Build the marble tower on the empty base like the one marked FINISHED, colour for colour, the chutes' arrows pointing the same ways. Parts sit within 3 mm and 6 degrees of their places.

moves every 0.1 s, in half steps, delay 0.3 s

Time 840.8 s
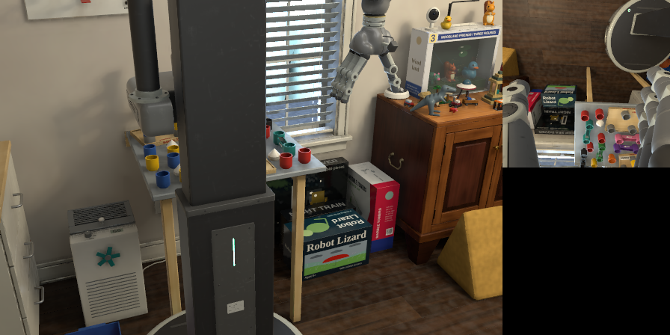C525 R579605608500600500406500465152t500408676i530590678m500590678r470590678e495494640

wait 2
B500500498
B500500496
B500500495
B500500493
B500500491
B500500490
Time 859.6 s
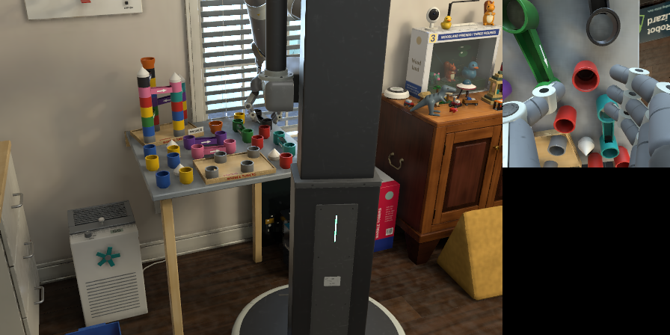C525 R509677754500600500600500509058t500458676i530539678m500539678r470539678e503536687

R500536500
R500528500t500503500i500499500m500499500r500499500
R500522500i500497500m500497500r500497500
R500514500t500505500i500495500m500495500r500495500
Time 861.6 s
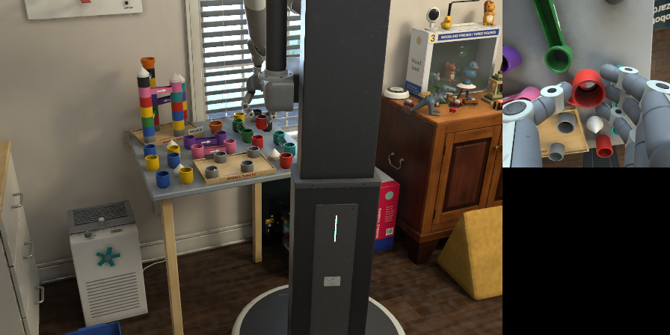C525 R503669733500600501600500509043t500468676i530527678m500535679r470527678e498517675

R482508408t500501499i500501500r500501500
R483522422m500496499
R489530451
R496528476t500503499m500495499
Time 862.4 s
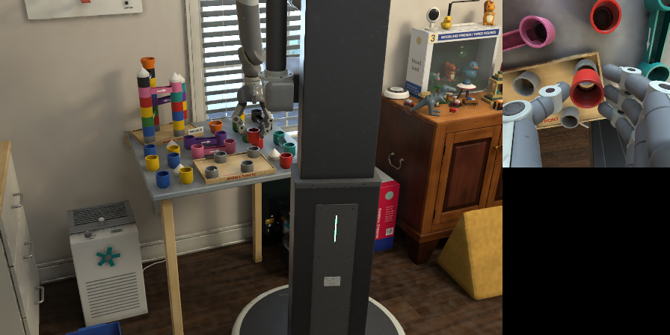C525 R497672701500600500600500509043t500467676i530530678m500534678r470530678e495510668

R501502502m500495499
R499510502
R498518501t500503500
R500522500499500498500
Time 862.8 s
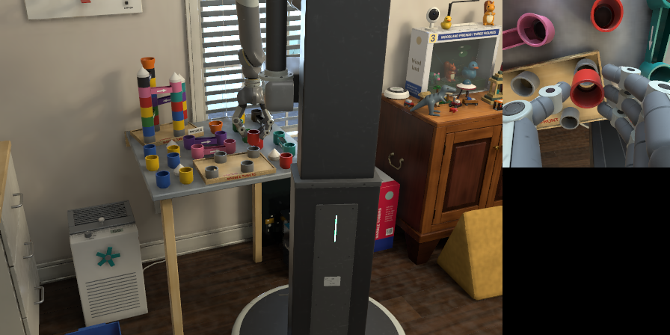C525 R497672701500600500600500509043t500467676i530529678m500533678r470529678e495510668

R500520500
R499518498i500501500m500496499r500501500
R500514500t500502499
R500510500
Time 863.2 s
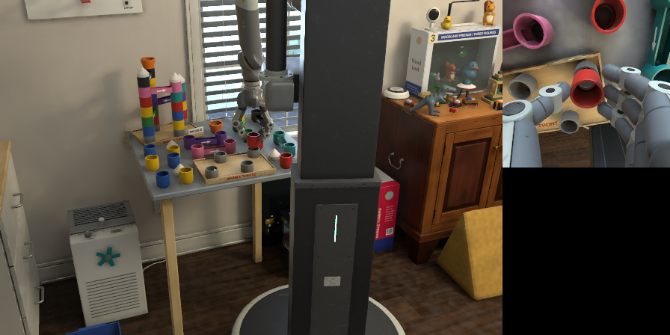C525 R497676701501600499600499509043t500467676i530529678m500533678r470529678e494514670

R500508500
hold
R502502499t500504499i500499500m500495499r500499500
Rt500506499
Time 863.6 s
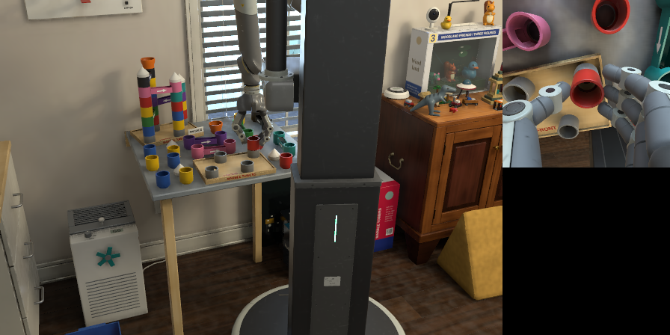C525 R497679701501600500600499509043t500466676i530530678m500533678r470530678e494516672

Ri500498500m500494499r500498500
Rt500504499i500499500m500496499r500499500
Rt500501500i500501500m500498500r500501500
R500500500t500499500i500502500m500501500r500502500
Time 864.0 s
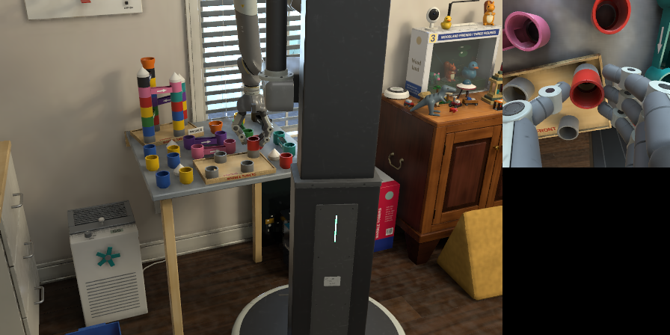C525 R497679701501600500600499509043t500467676i530528678m500533678r470528678e494516672

R500498500t500497500i500504500m500502500r500504500
R502496499t500496500i500504500m500503500r500504500
R503480503t500495500i500505500m500504500r500505500
R503466510500498500500t500494500i500507500m500504500r500507500
R504466532500488500500t500495500i500506500r500506500
R508476556500476500500
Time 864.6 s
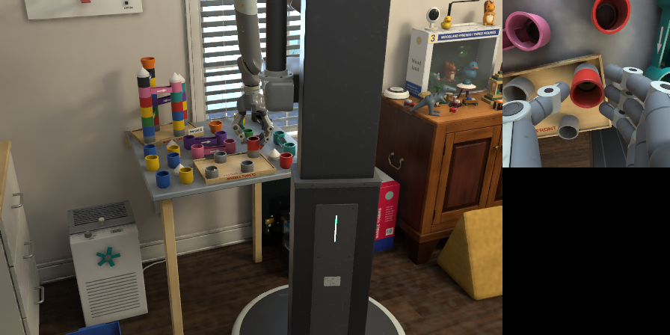C525 R497678702501600500600499509050t500463676i530533678m500537678r470533678e494514671

R512488576501464502500i500502500r500502500
R514498583501456502500
R513508573500452500500
R511518557500454500500
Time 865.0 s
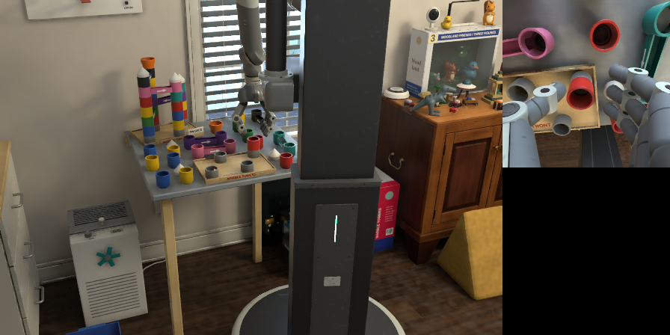C525 R498672713501600500596499526056t500459676i530538678m500539678r470538678e497513672

R505524536501468502500
R503522518501484502500
R502514506500494500500
hold
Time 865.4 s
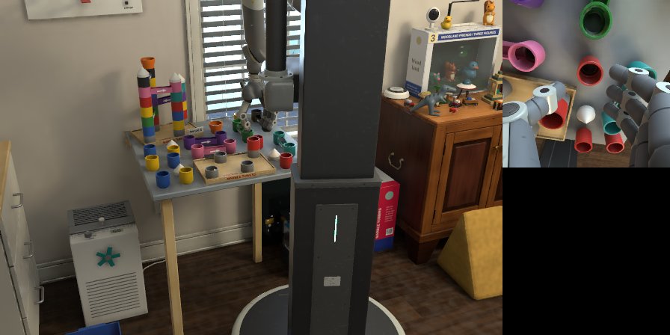C525 R501676725500600500583500555057t500459676i530539678m500539678r470539678e502519679

hold
hold
R499514498
R499528498
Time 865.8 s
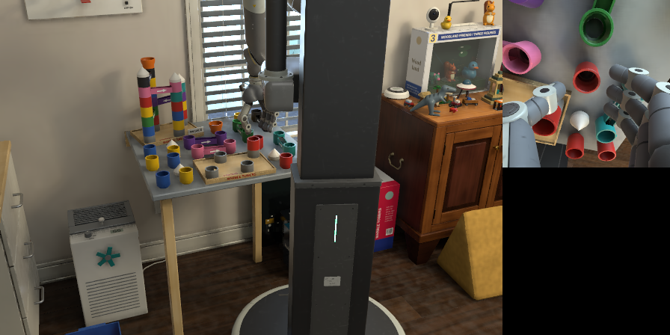C525 R501677726500600500582500558057t500459676i530539678m500539678r470539678e502521681

R502534499502498499500
R500532500t500501500m500499500
R499528498t500503500i500499500m500498500r500499500
R500522500i500497500m500496500r500497500
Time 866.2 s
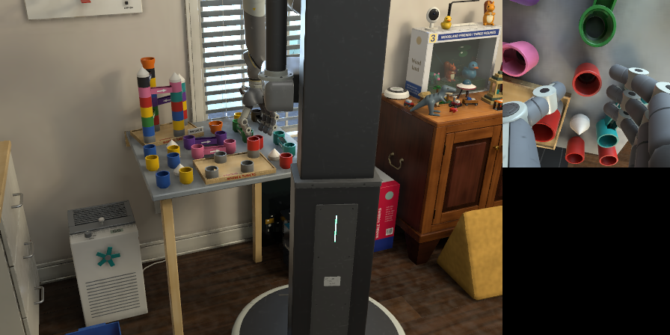C525 R501682726500600500582500558057t500459676i530539678m500539678r470539678e502524682

R500514500t500505500i500496500m500495500r500496500
R500506500t500505500i500496500m500495500r500496500
R500502500t500505500i500496500m500495500r500496500
Rt500504500i500496500m500496500r500496500
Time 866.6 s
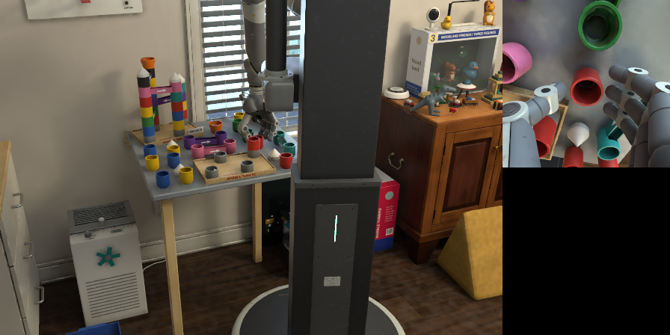C525 R501687726500600500581500558051t500461676i530537678m500536678r470537678e502528684

Ri500499500m500498500r500499500
Rt500508498i500497500m500496499r500497500
R500496500t500514496i500495499m500492498r500495499
R500474500t500512497
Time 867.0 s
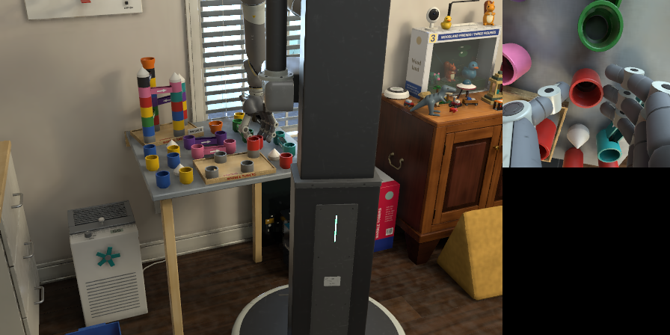C525 R501688726500600500581500558043t500466676i530533678m500532678r470533678e502529684

R497446497i500495499m500490498r500495499
R488420485t500506499i500498500m500491498r500498500
R474410472t500503500i500500501m500491499r500500501
R455420454t500501500i500502501m500492499r500502501
